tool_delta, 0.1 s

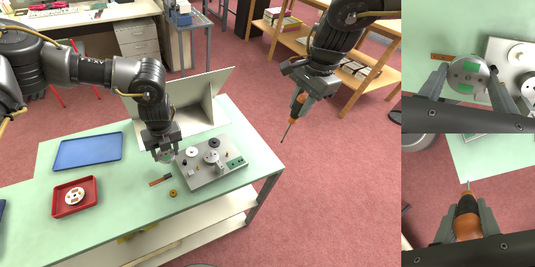R 277 370 416, 0 100 0, -35 0 94, 29. L -116 538 374, 0 100 0, 92 0 38, 59. Base. Camera 649, 0 76 66, 100 0 0

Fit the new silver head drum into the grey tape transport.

R500500499500500500471 L489559491500500497490 B500500500
